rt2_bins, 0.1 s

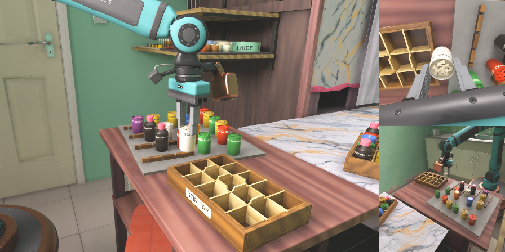R 635 -304 131, 1 0 -100, -18 98 0, 40. Camera 332 -891 347, 44 84 -31, 89 -46 2

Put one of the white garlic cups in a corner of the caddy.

0 124 121 127 128 127 152 172
